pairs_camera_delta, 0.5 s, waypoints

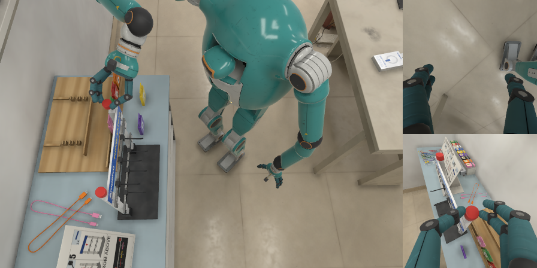R -263 -91 818, -44 85 29, -90 -44 -6, 26, tips 0 -16 145, 12 31 146, -12 23 148. L 378 234 1615, -3 40 92, -69 -67 27, 126, tips 0 75 145, 12 -74 147, -12 -74 147. Base. Camera 1916, 3 -40 -92

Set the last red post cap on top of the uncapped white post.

R: position x=-3 y=+0 z=+0 rotation rx=-0.2 ry=-0.1 rz=+0.0 grip=-14 thumb thumb_x=+0 thumb_y=+3 thumb_z=-1 index index_x=+0 index_y=+0 index_z=+0 middle middle_x=+0 middle_y=-5 middle_z=-1 | L: position x=+0 y=+0 z=+0 | base forward=+0 left=+0 turn_left=+0.0
